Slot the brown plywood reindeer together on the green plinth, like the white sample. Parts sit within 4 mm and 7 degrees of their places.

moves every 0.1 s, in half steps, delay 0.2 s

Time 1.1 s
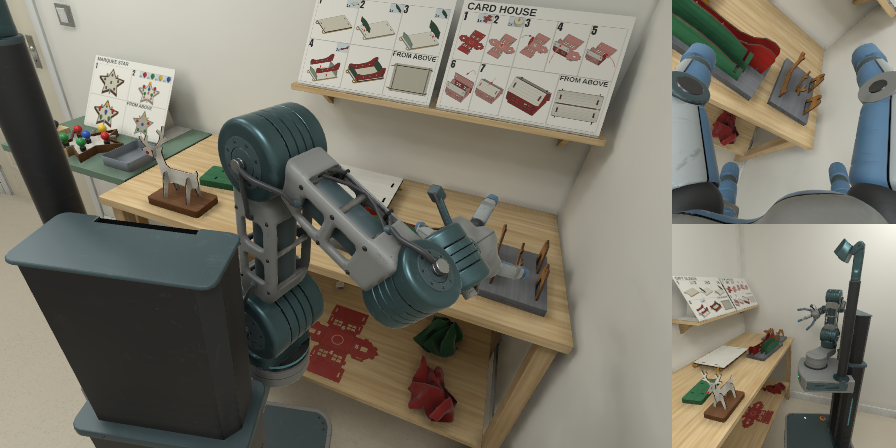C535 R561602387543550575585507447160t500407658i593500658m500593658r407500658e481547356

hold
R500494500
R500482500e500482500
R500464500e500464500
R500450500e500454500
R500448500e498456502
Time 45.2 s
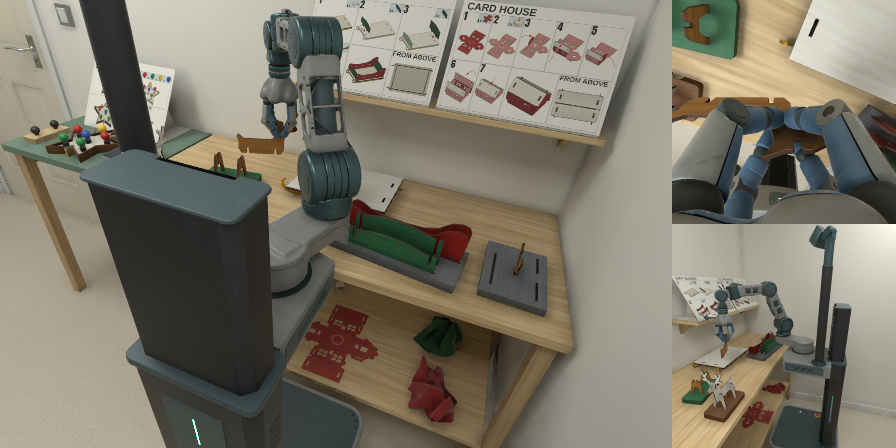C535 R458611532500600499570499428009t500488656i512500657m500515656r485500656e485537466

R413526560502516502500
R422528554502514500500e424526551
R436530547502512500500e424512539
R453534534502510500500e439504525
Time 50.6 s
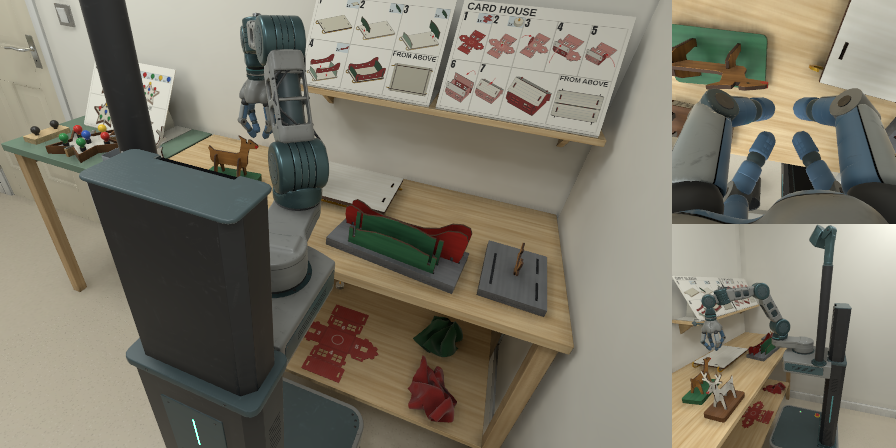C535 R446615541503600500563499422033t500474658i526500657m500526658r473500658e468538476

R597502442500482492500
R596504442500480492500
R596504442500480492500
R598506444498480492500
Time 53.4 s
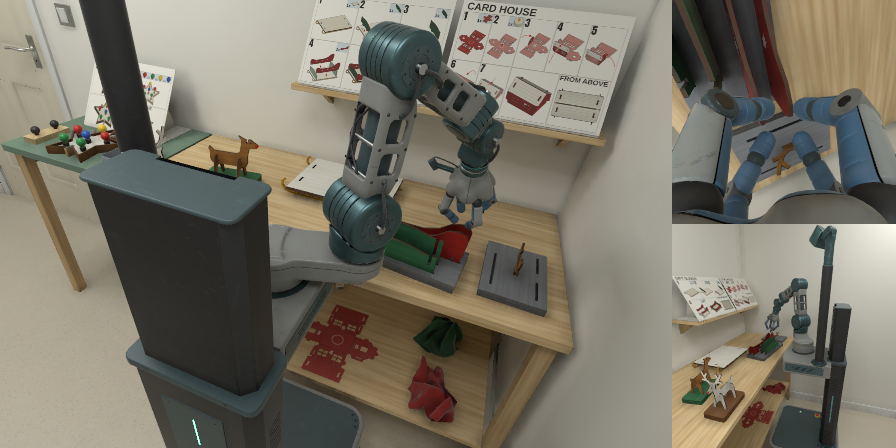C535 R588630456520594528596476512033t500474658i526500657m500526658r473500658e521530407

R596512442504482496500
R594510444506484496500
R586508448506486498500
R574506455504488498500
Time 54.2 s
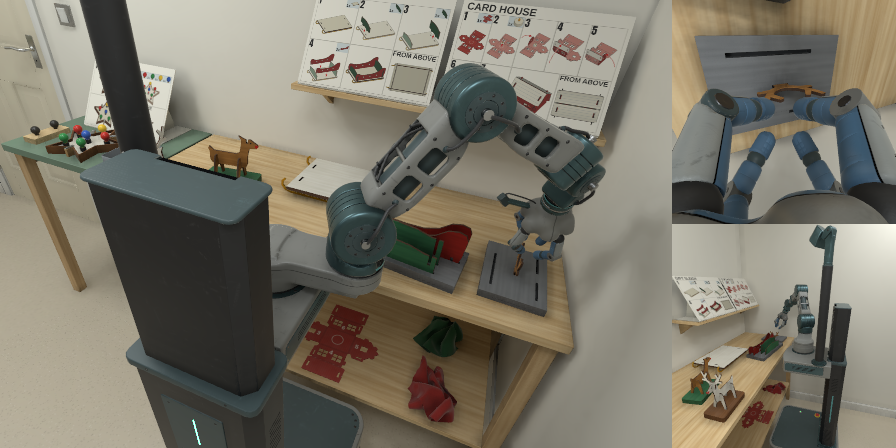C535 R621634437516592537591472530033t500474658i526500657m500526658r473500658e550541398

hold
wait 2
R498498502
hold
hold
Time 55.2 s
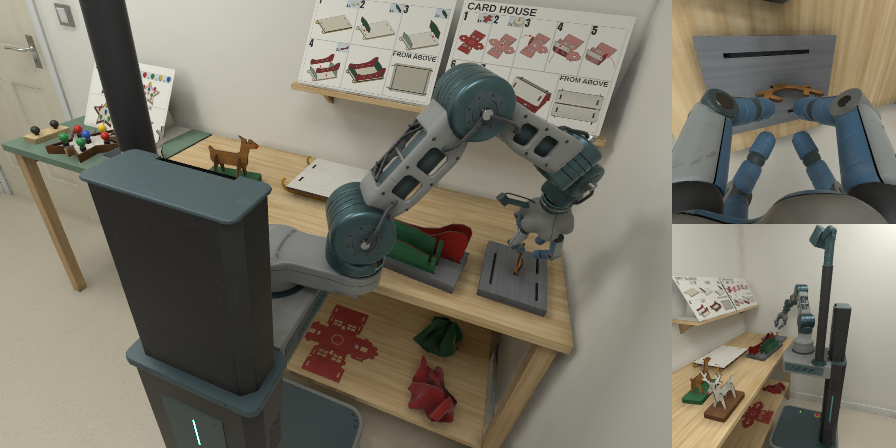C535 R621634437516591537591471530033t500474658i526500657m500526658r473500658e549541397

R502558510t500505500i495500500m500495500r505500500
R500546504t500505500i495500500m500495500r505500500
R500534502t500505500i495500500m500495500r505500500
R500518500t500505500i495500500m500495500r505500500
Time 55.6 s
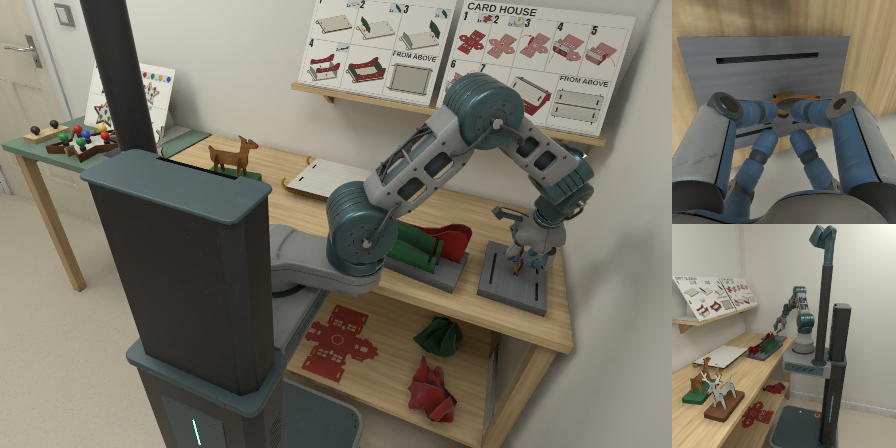C535 R622645440516591537591472530024t500479658i522500657m500522658r478500658e555545400

Rt500505500i495500500m500495500r505500500
Rt500505500i495500500m500495500r505500500
Rt500501499i499500499m500499499r501500499
Rt500505497i493500496m500492496r508500496
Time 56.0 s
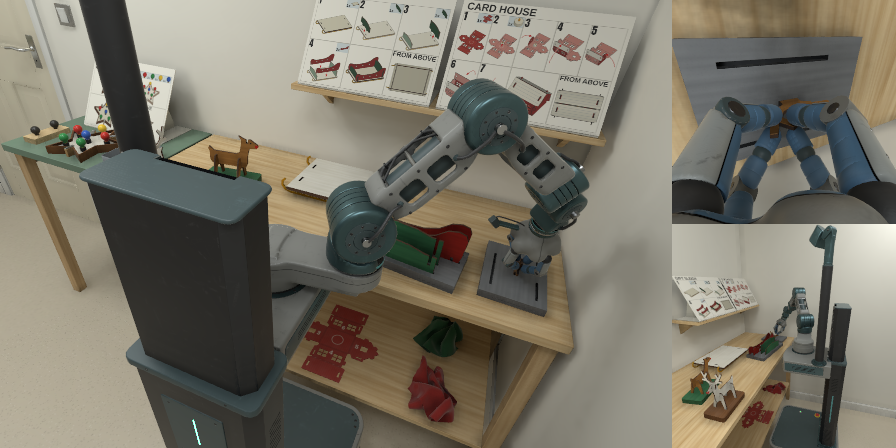C535 R622650440516591537591471530013t500485658i516500658m500517658r483500658e557547401

Rt500509494i486500492m500485491r515500491
Rt500512493i482500490m500481489r519500489
Ri484500491m500483490
Rr517500491
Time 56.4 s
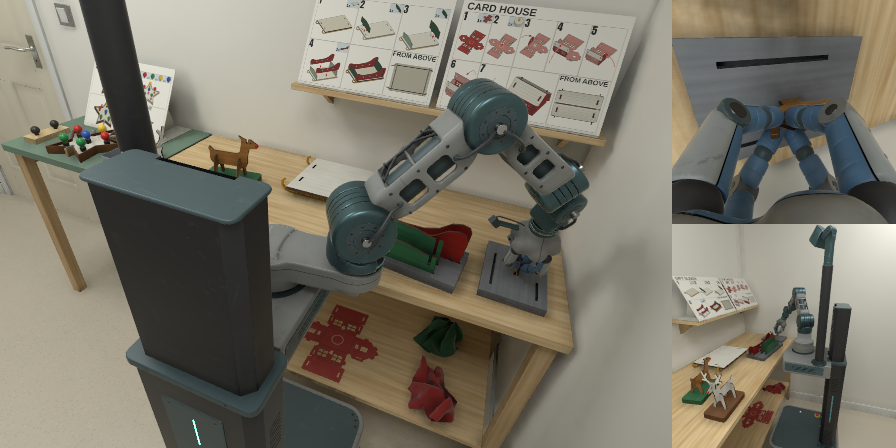C535 R622650440516591537591471530009t500487657i514500657m500514657r485500657e557547401

R500500498
Rt500510495
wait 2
R500476500
R498450502
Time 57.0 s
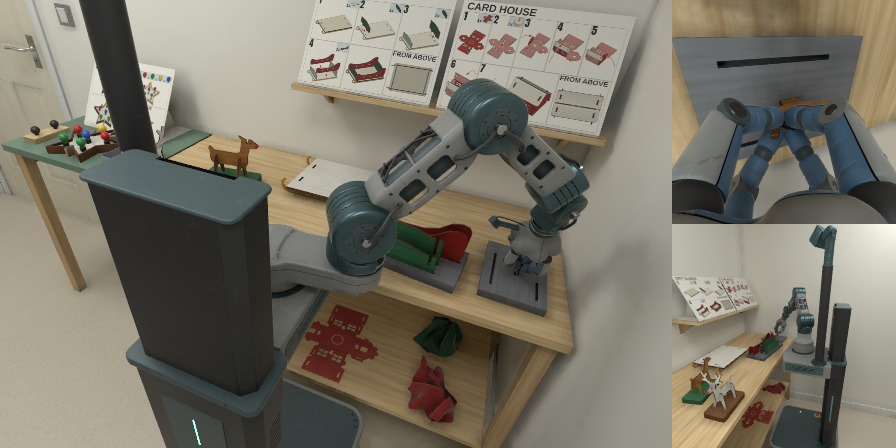C535 R622650439516591537591471530008t500487656i514500656m500514657r486500657e557547400

R486424509
R471412517
R447412528498498500500
R428424539498496500500
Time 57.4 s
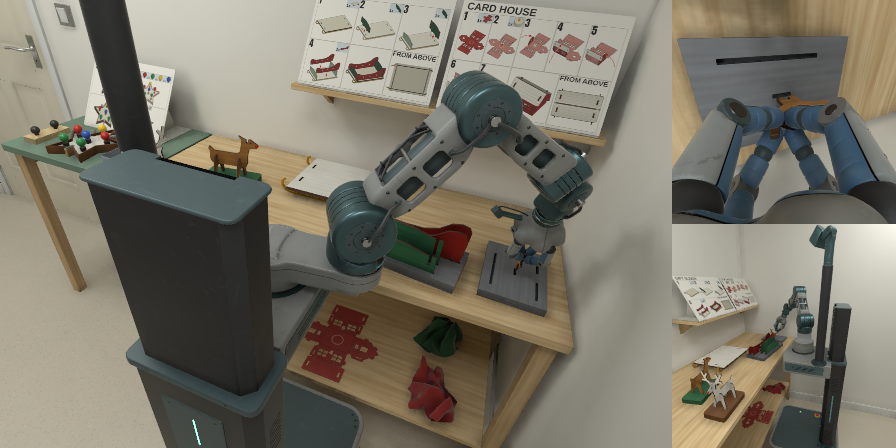C535 R621641440517591537591471530008t500487656i514500656m500514657r486500657e553543400

R416436546500496502500e422466499
R410446550e424472497
R406456550500498502500
R402462554500496502500
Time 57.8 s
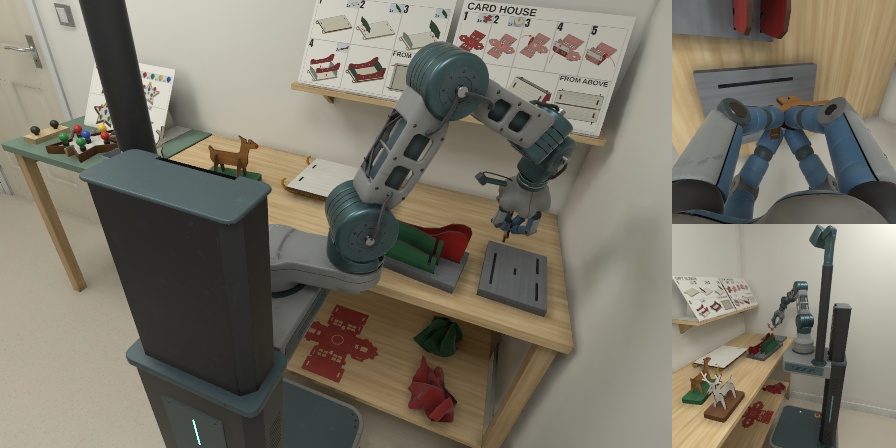C535 R608625448517591537590471532008t500487656i514500656m500514657r486500657e537534401

R400468554
R402470552500496500500
R400474552
R400478554500496502500
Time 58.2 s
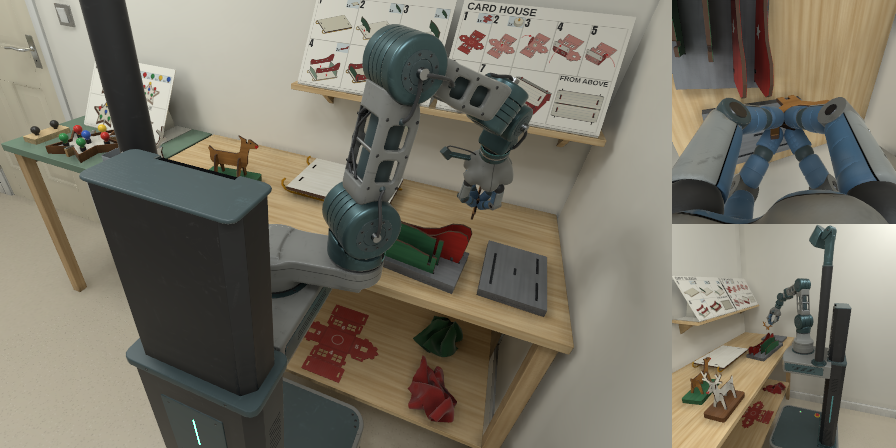C535 R588616458516591537590471533008t500487656i514500656m500514657r486500657e520530401

R400480554500496502500
R400480554500496502500e465508480
R400482554
R400484554500496502500
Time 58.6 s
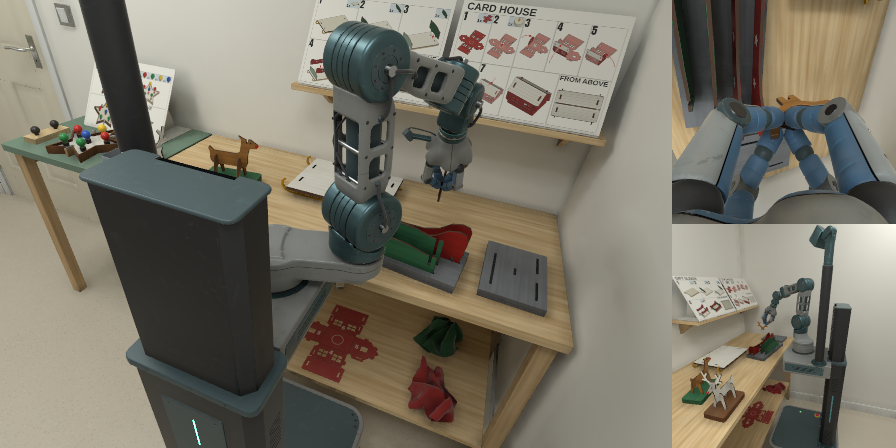C535 R567611469515591538589471535008t500487656i514500656m500514657r486500657e507530398

R398486555
R398488555498496500500
R400488554
R400490554500496500500
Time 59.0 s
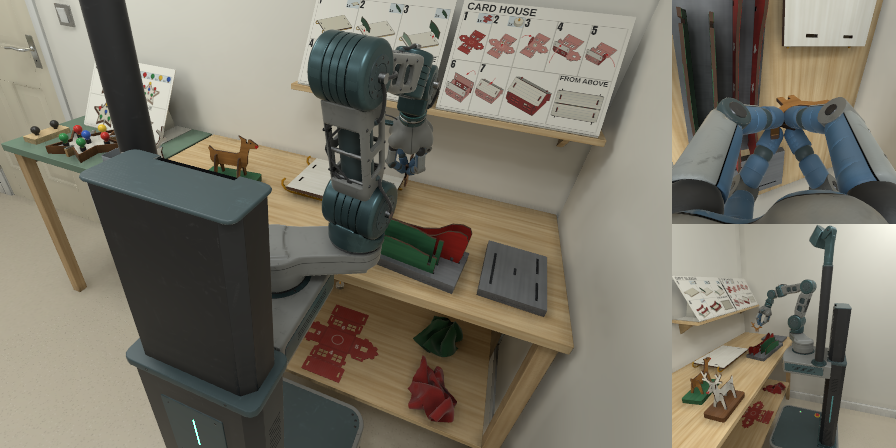C535 R546608481514591538588471537008t500487656i514500656m500514657r486500657e503533394

R398490555
R398492555500496502500e528500541
R398492557
R398494555500496500500
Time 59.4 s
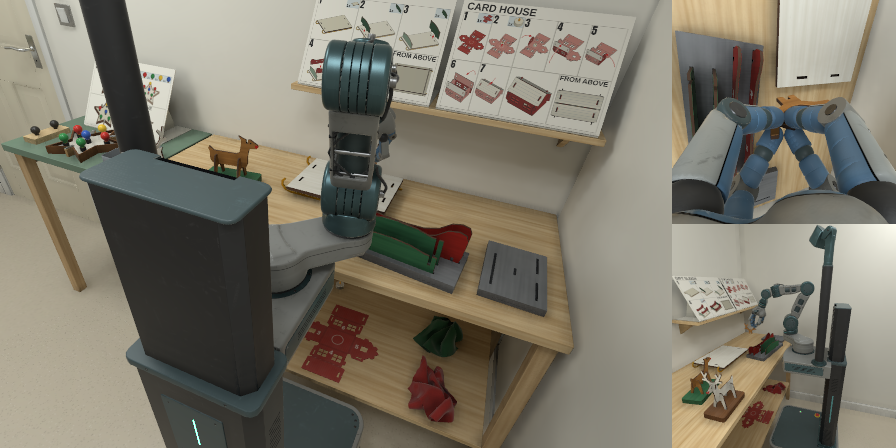C535 R525606492513592538588471539008t500487656i514500656m500514657r486500657e506535397

R398494555500496500500
R398496555500496500500
R398496555
R398496555500496500500
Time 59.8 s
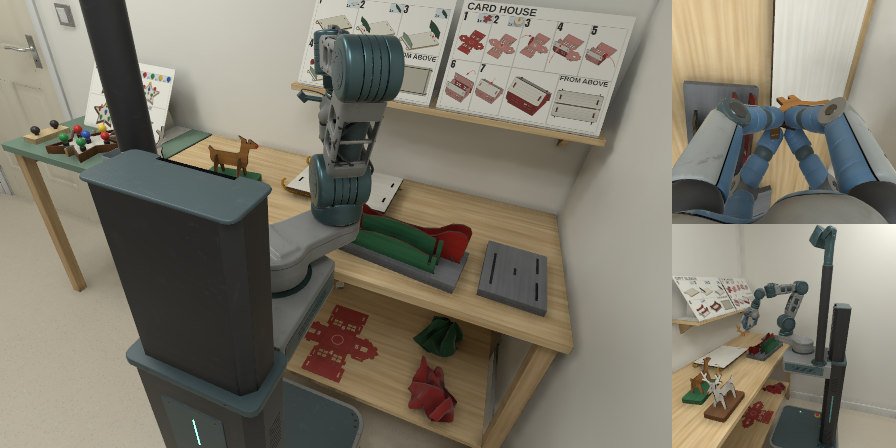C535 R503604504512592538587472541008t500487656i514500656m500514657r486500657e509534410

R398496555
R400498554502498500500
R398500555502496500500
R398500555
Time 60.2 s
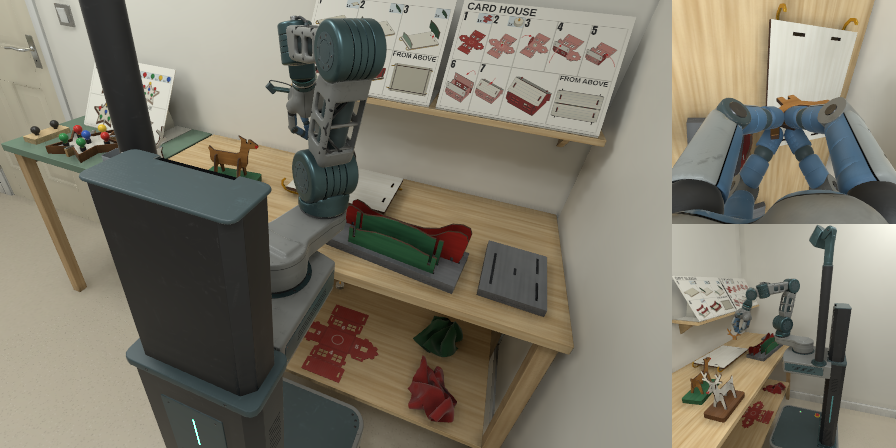C535 R482603515511592538586472543008t500487656i514500656m500514657r486500657e502531427

R398500555
R400502554502498500500
R400502554502496500500
R400504552
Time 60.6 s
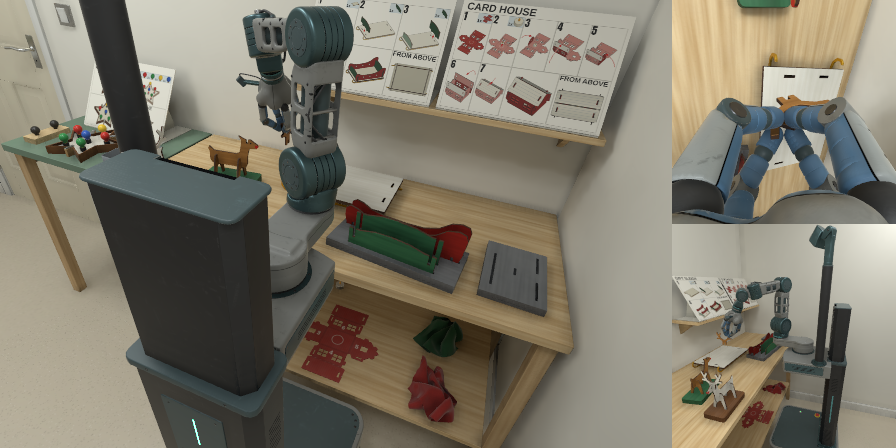C535 R461603527511592538585472544008t500487656i514500656m500514657r486500657e488530443

R404504550
R412508546502496500500
R433512535
R455514524
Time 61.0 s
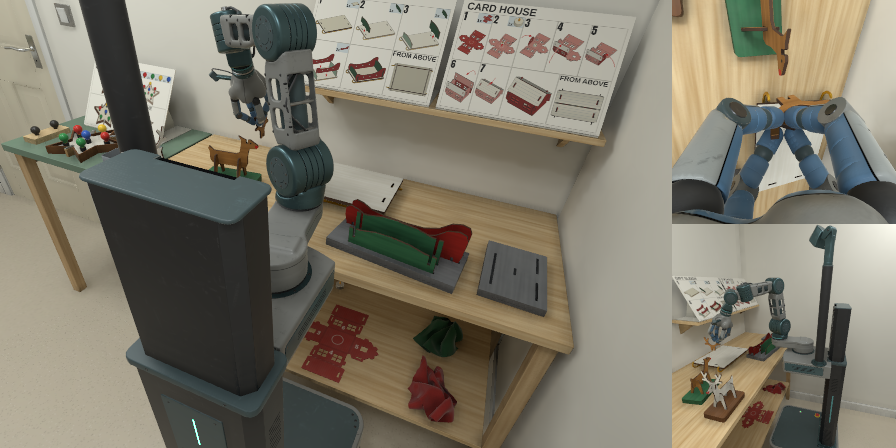C535 R440604538510592538584472546008t500487656i514500656m500514657r486500657e471531456

R478508511
hold
R502500500500500502500
hold
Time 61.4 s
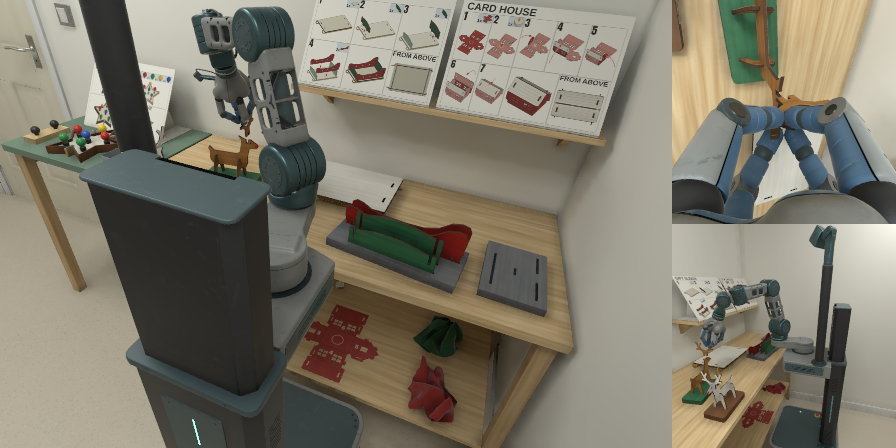C535 R429607544510592539584471547008t500487656i514500656m500514657r486500657e462534462

hold
hold
hold
R500504498i484499491m499484491r517499490
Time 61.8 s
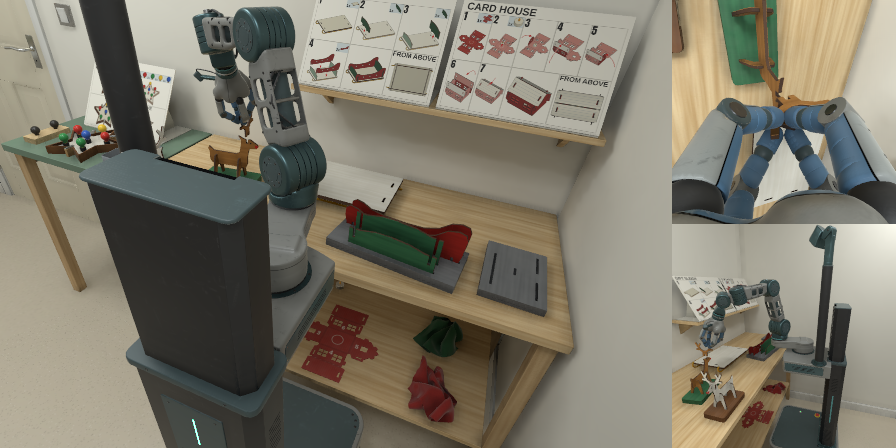C535 R429607544509592539584472547008t500487656i514500656m500514657r486500657e462534462

R500506496502502500500
R500506496
R500506496
R500508498
R500510500
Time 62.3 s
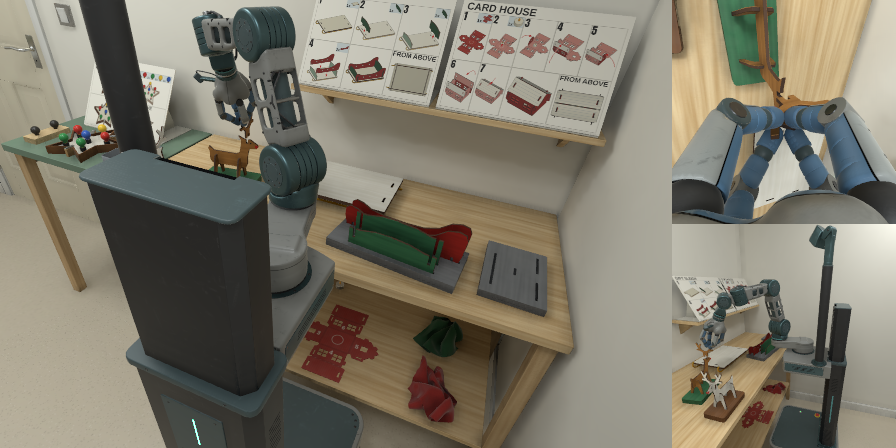C535 R429608543510591539584472546008t500487656i513500656m500514657r486500657e462534462

R500510500
R500512500
R500510500i484499491m499484491r517499490
R500510500i484499491m499484491r517499490
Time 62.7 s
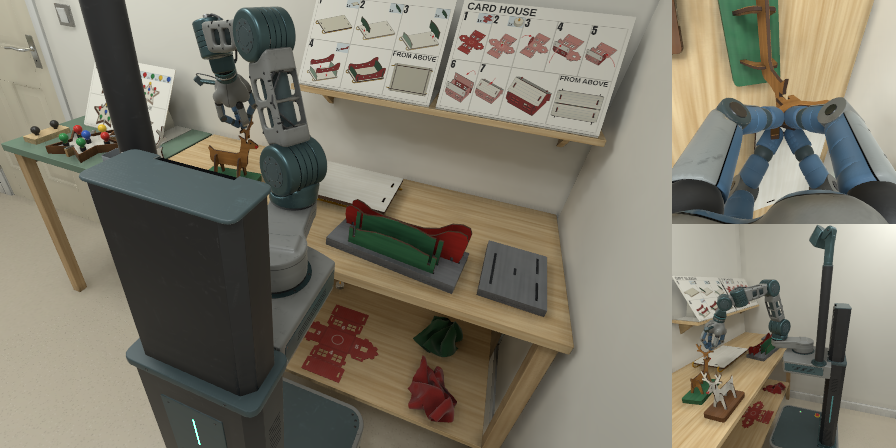C535 R429610543510591539584472546008t500487656i513500656m500514657r486500657e462534462

R500512498i484499491m499484491r517499490
R502512498i484499491m499484491r517499490
R502510500i484499491m499484491r517499490
R500510500i484499491m499484491r517499490
